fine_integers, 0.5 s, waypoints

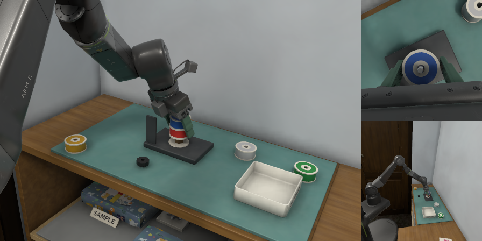R 484 -522 852, 11 -40 -91, -97 -26 0, 67. Base. Camera -321 -124 1311, 80 -40 -44, -42 -91 5
48352,-52168,85161,22519,-17278,4974,6742,0,0,0

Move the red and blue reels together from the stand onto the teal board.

48379,-52182,85235,22865,-16918,5008,5042,-6,6,0
